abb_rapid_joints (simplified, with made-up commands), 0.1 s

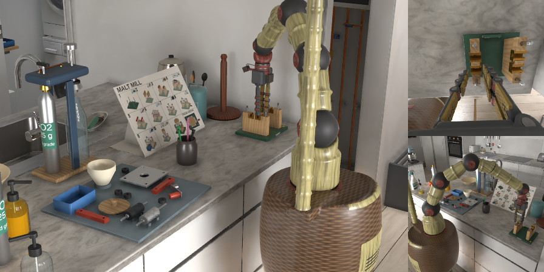R joints 43 25 25 74 0 56 135, 521 -449 125, 1 0 -100, 4 -100 0, 35. Torso joints 254. Base. Camera -794 1714 990, 56 -75 -36, -80 -60 0
MoveAbsJ [42.6,24.5,25.2,73.9,0.2,55.7,135.3], v10, fine, tool0;
g_MoveTo 35.4;
Set_torso [253.8];
Set_base [0.0,0.0,0.0];

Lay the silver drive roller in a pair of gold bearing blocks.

MoveAbsJ [42.3,22.1,23.1,73.7,0.2,60.6,134.5], v300, fine, tool0;
g_MoveTo 75.4;
